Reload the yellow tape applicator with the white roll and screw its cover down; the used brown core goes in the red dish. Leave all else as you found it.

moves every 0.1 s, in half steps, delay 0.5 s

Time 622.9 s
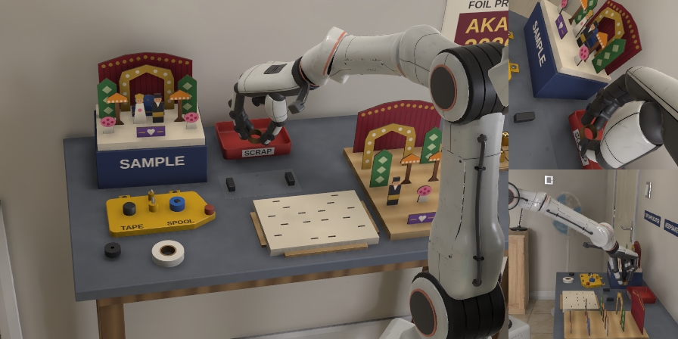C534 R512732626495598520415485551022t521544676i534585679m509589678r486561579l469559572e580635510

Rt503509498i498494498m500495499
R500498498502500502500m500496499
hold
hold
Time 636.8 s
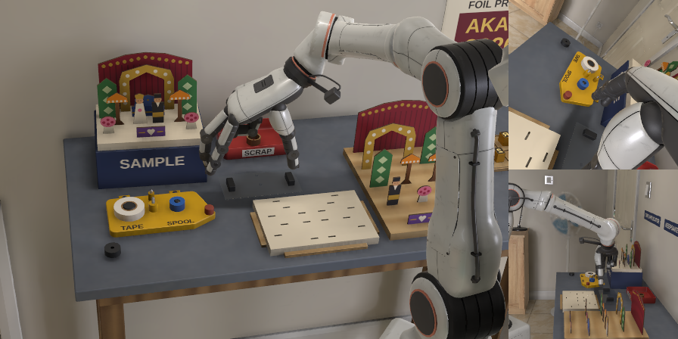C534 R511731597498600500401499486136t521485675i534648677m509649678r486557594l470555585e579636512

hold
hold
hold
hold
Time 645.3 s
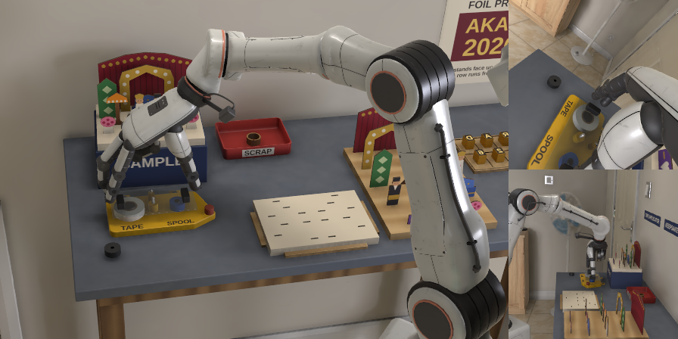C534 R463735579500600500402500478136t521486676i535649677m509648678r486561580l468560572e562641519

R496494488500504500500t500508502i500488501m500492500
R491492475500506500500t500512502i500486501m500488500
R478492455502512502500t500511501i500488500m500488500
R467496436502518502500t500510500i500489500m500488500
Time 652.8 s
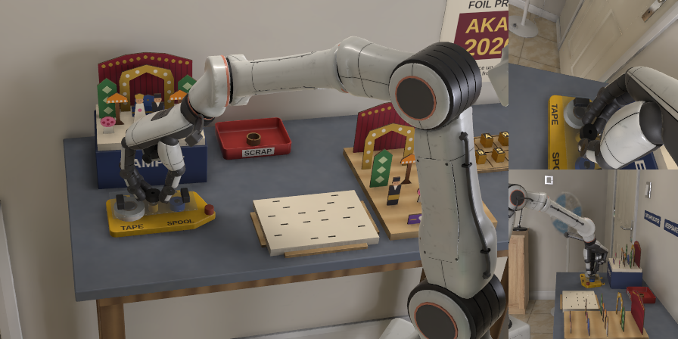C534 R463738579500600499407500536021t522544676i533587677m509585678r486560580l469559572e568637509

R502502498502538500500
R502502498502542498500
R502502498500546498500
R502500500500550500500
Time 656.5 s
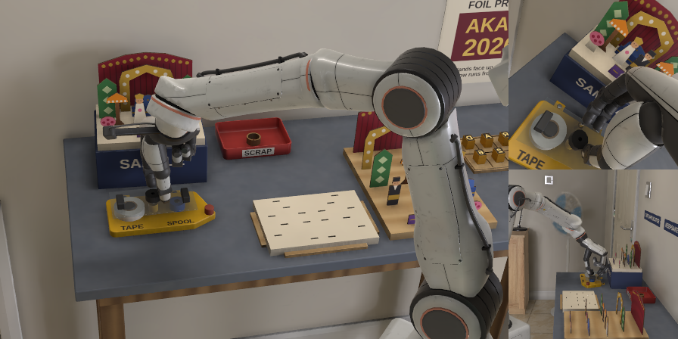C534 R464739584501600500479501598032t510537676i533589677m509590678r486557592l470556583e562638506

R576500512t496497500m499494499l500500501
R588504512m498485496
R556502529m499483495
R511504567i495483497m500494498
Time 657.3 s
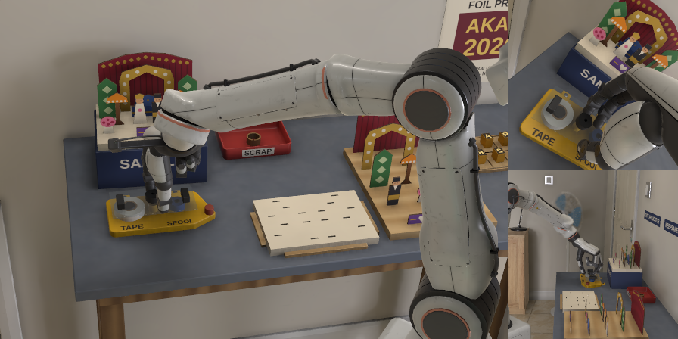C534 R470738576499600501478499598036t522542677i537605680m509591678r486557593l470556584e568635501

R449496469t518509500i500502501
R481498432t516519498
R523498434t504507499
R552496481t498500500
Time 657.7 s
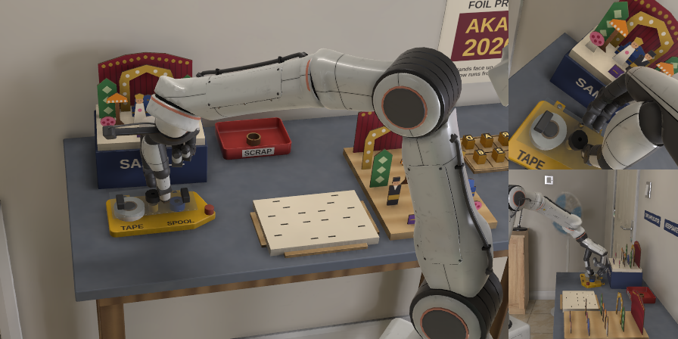C534 R464739584501600500479501598031t509537676i533589677m509591678r486557594l470556584e562638506

R574502512t496498501m499494498
R588504512m497485496
R558502528t498499500m498483495
R509504565i497483497m500494498
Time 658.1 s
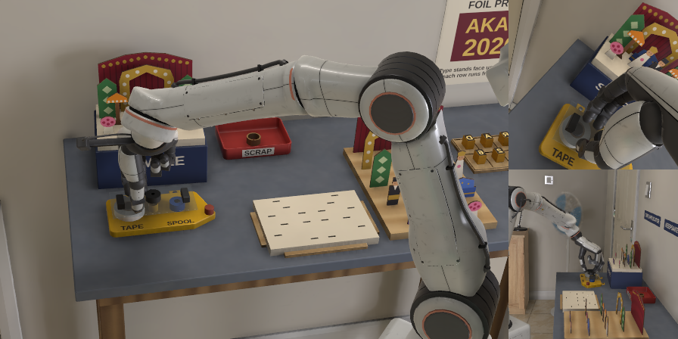C534 R456739574500600501479500598028t526543676i534592678m509593678r486557594l470556584e557639505

R468502563i498488497m500501500
R452500519i500498499m501503501
R446496489i500502500m500503501
R436496491t510503500i501503501
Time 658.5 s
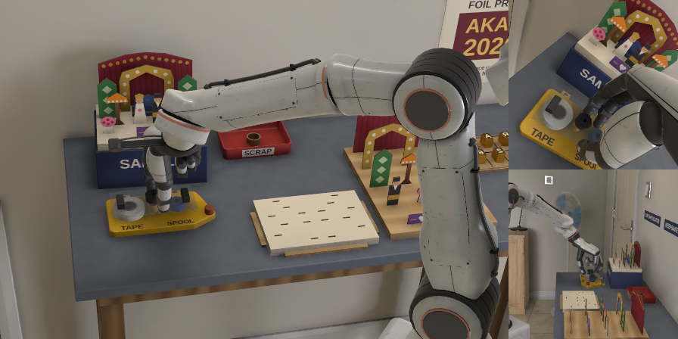C534 R470738576499600501479499598035t522542677i536604680m509591678r486557594l470556584e568635501

R447496469t517510500
R480498430t516519498
R523498432t504508499
R554496482t498500500
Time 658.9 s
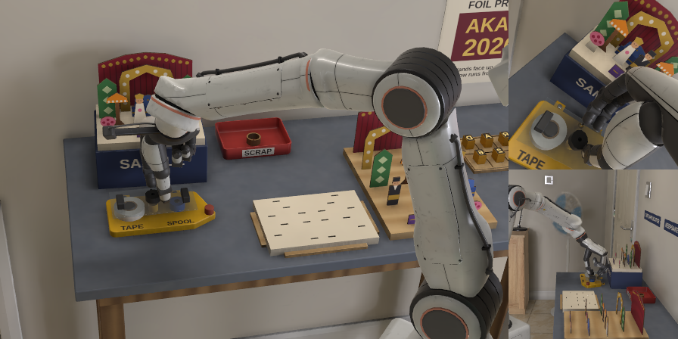C534 R464739584501600499479501598031t509537676i533589677m509590677r486557594l470556584e562638506

R575500514t496498500m499494498
R588504512m497485496
R558502528t498499500i498495499m499483495
R509504567i495483497m500494498
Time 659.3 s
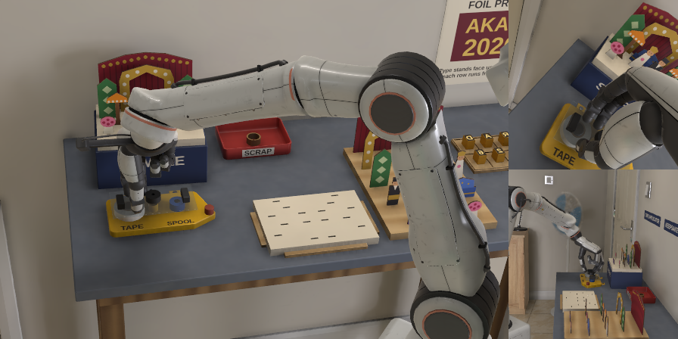C534 R456739573500600501479500598028t526543676i534591678m509593678r486557594l470556584e557639505

R468500561i497488497m500501500
R452500519i500498499m500503501
R446496489i501502500m500503501
R436496491t510503501i501503501
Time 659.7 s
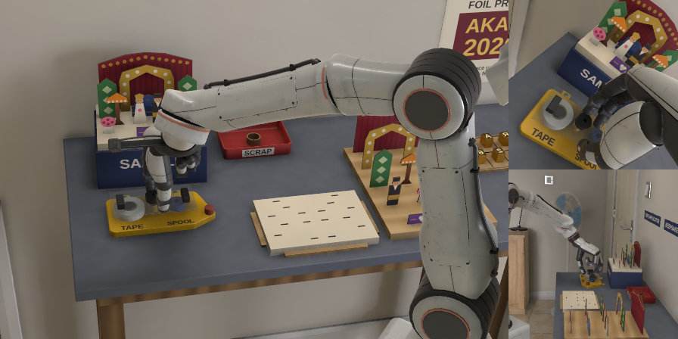C534 R470738576499600501478499598035t522542676i537605680m509592678r486557594l470556584e568635501

R447496469t519508501
R480500430t519519499
R523498434t506509498
R554496480t498501499
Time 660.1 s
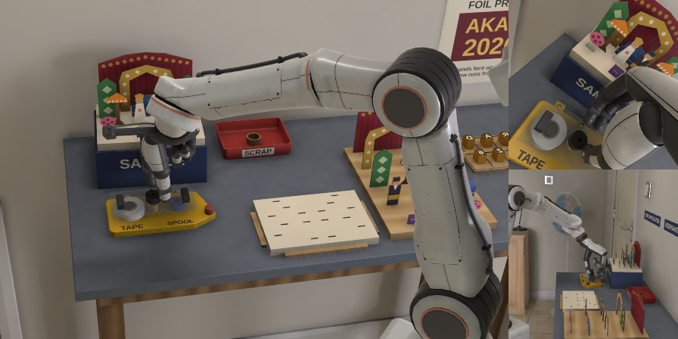C534 R464739584501600500479501598031t509537676i533589677m509591677r486557594l470556584e562638506

R574500512t496498500m499494498
R591504516t496497500m497486496
R563502532t498498501m497481495
R522508570i495487498m499487496
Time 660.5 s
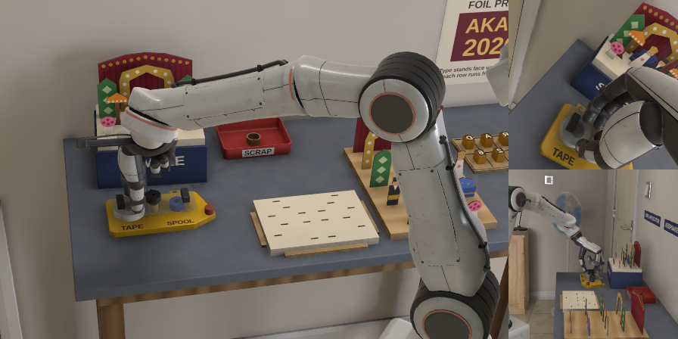C534 R456739573501600501479500598028t526543677i534591678m509593678r486557594l470556584e557639505

R474508562i497488498m500499500
R452500519i499498500m500504502
R464498477i500501500
R484500460t509503500m500503501
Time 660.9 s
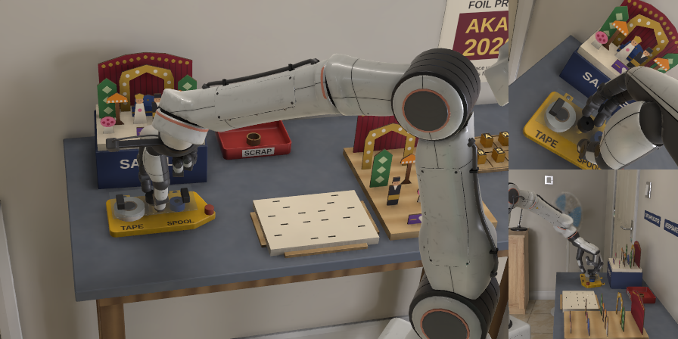C534 R468737575498600502477498597035t522542676i538604680m509593678r486557594l470556584e568635501

R495500462t516501501
Rt515502500
R501498496t503501500
Rt498500500
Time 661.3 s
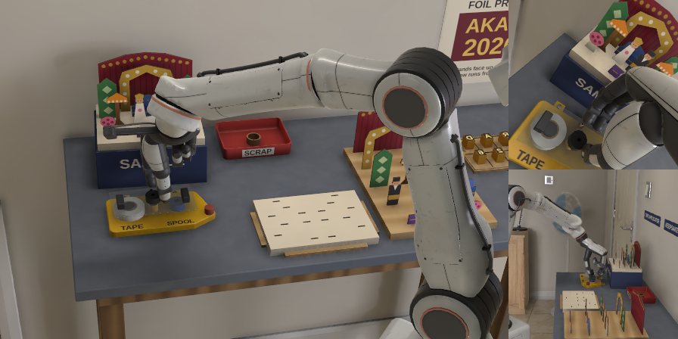C534 R465739584501600500479500598029t510540676i533589678m509590678r486557594l470556584e562638506

Rt496500500m500499500
Rt497505500i500496500m500495500
hold
Rt500505500i500496500m500500499
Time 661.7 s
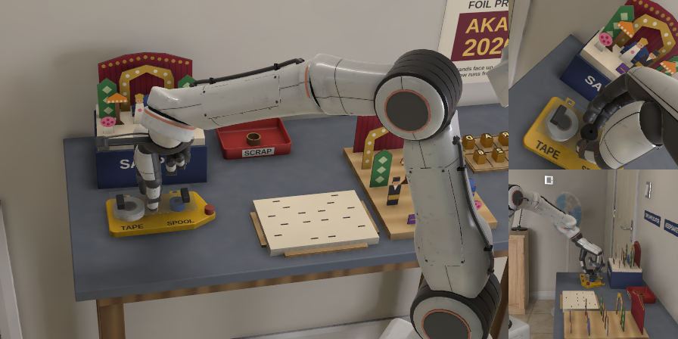C534 R463739578500600501479499598028t525542677i533591678m509592678r486557594l470556584e562637504

Rt500502499i500499500m500498499
Rt501514496i499495498m500492497r500500498l500500498
Rt502524492i498489496m500486495r500500496l501500496
Rt502522493r500500496
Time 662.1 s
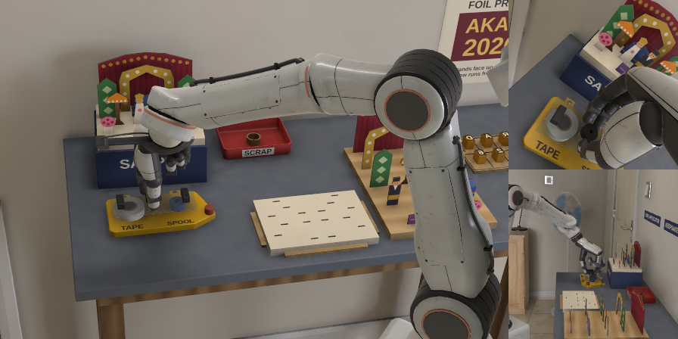C534 R463739578500600500479500598025t521544677i533589678m509590679r486557594l470556584e562637504

Rr500500496l501501496
R502498500500506500500i499491497r500500496l501501496
R502498500500518500500r500500496
R502498500500534500500r499501496l500501497
R500498500500548500500r499501496l500501497
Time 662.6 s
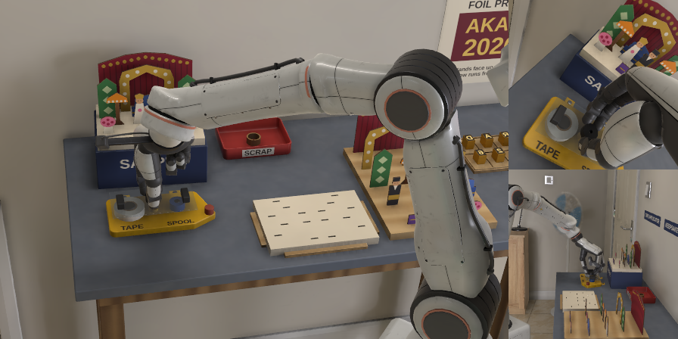C534 R463739578500600500479500598020t522546676i533587677m509589678r486557591l470556582e562637504

R500498502500554500500
R502498502500556500500t506521493m499487495r500501497l500501497
R502498502500556500500t508523493m499486495
R502498502498556498500t510526491i497491497m499485494r500502498l500501498
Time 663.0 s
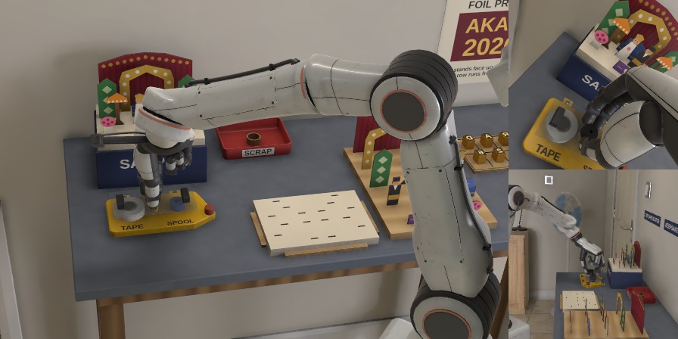C534 R463739578500600500489500599020t521546676i534586677m509589678r486557586l470557577e561638504

R502498502498550498500t512529490i497489497m498483493
R502498500498542498500t513530489i497489496m498482492r499502499
R504498499500528498500t514530489r499502499
Rt515530489
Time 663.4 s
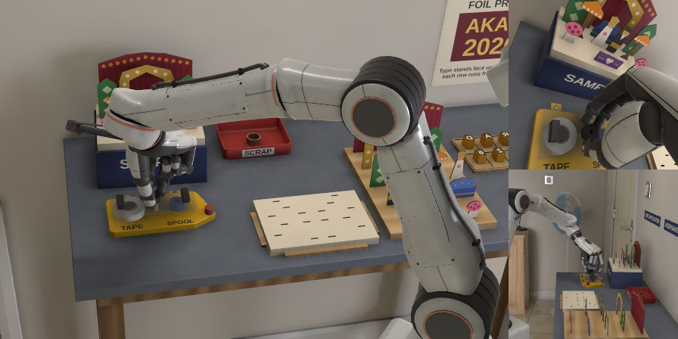C534 R463739578499600501529499596019t516547676i534585677m509589678r486558581l469559574e551642506

hold
hold
Rt511522494i498492498m500487495
R504496499t503506499i499498500m500496499
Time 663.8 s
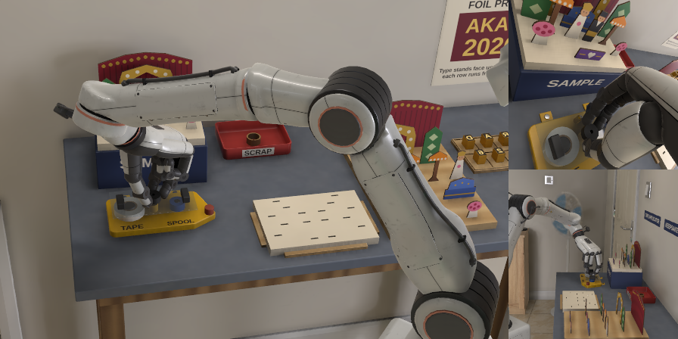C534 R462739579500600500559500581018t515547676i534585677m508590678r486560580l469559572e541648510

Rt500499500i500501500m500501500
R504494499t500499500i500501500
R504486499t501499499i500502499m500502499
R504472499t501498500i500502500m500502500
R502454500t502493500i500506500m500506500r500499502l500499502
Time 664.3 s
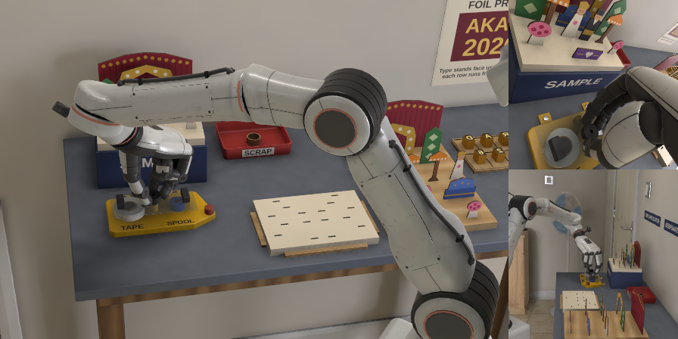C534 R462739579500600501561499579019t515547676i534585677m509590678r485561580l469559572e539649510

R502438500t504487501i500513501m500510500r501496505l501498505
R502424500t505486501i500514501m500511500r500497509l502496506
R502418500r500500506l501498507
R502422500t502495500m500503500r500500504
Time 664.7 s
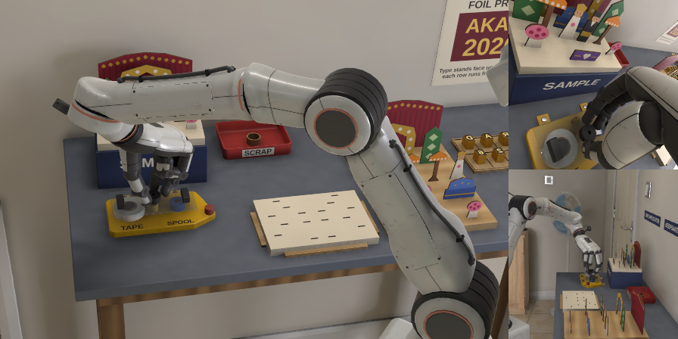C534 R463737578501600500561499579023t515545675i534588677m509592678r485561580l469559572e540649510

R502434500t501498500r500500503l500500505
R502452500t501499500r500500503l500500503
R502470500r500500503
R502486500r500500503l501500501
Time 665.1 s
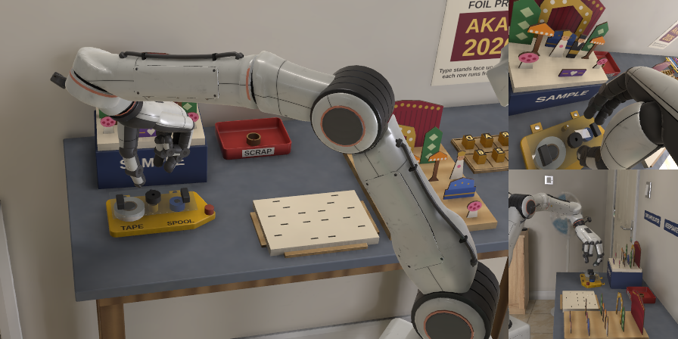C534 R463723578500600501561499579050t519531677i534602678m509603678r486557587l470556578e542648510

Rr500499502
hold
hold
hold
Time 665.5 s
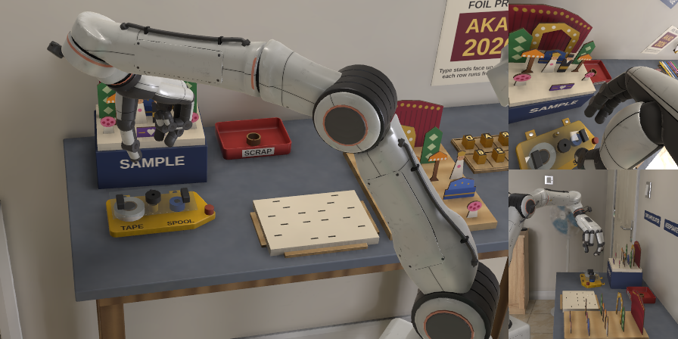C534 R463710578500600500561499579055t521528677i534604678m509605678r486558591l469556584e542647509

hold
hold
hold
hold
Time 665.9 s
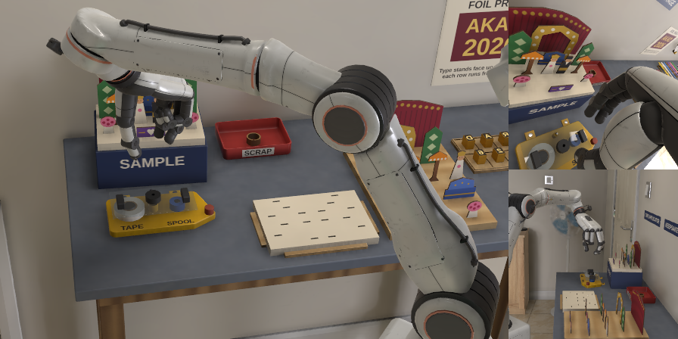C534 R463709578501600500561499579055t521528677i534604678m509605678r486557594l470556584e542647509

hold
hold
hold
hold
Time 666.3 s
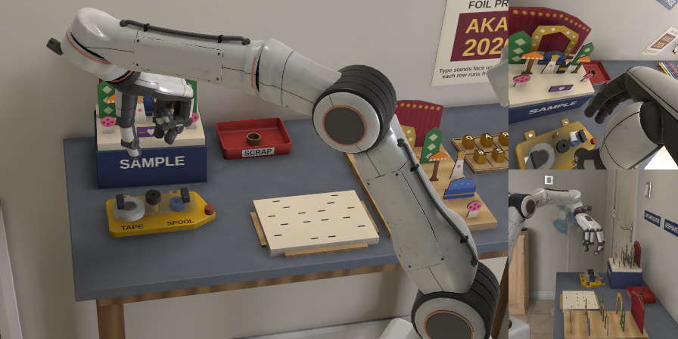C534 R463709578501600500561499579055t521528677i534604678m509605678r486557594l470556584e542647509

done
